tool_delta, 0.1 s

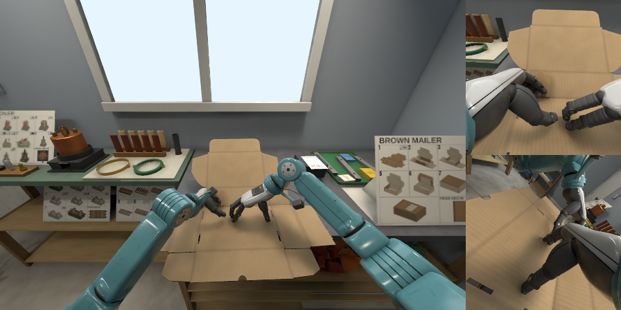R 59 445 363, -4 100 1, -100 -4 0, 96, tips 16 -13 123, 21 104 125, 4 106 126. L -47 426 395, 62 76 18, 38 -9 -92, 49, tips 15 -14 124, 21 -78 125, 4 -78 125. Base. Head 0 29. Camera 1260, 0 48 88, 100 0 0

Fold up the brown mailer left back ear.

R502499514503502499500t496503501i500501500m502502501 L499498502500500500501t500500500i500500500m500499500 B500500500
